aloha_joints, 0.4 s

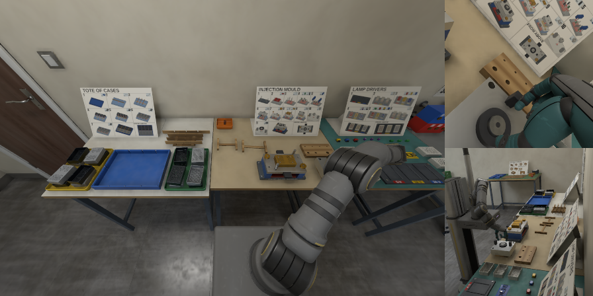R joints 38 47 -28 71 63 59 -88, 447 -402 99, 0 0 -100, 100 1 0, 25, tips 13 13 105, 13 66 105, 5 37 63. Torso joints 554. Base. Head 0 48. Camera 18 158 675, 67 0 -74, 0 -100 0
[0.672, 0.828, -0.495, 1.242, 1.107, 1.024, -1.528, 0.32, 0.013, 0.013, 0.105, 0.013, 0.066, 0.105, 0.005, 0.037, 0.063, 0.554, 0.000, 0.000, 0.000, 0.000, 0.837]

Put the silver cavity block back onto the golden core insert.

[0.655, 0.855, -0.509, 1.280, 1.161, 0.991, -1.590, 0.48, 0.013, 0.002, 0.105, 0.013, 0.076, 0.105, 0.005, 0.036, 0.062, 0.554, 0.000, 0.000, 0.000, 0.002, 0.839]
